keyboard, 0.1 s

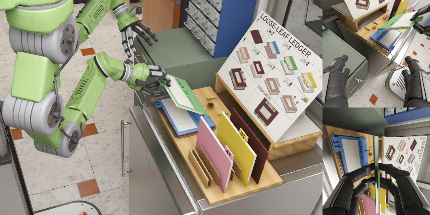R 52 834 1106, 82 47 32, 44 -88 17, 1, tips 19 -8 146, 18 9 146, -18 9 146, -18 -8 146. L -34 842 1360, 55 69 -47, -54 -12 -83, 126, tips 18 74 147, 18 -74 147, -18 -74 147, -18 74 147. Base. Camera 1015, 3 65 76, 100 -5 0

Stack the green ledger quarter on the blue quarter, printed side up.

R> d2 f8 w4 i1 l4 x1
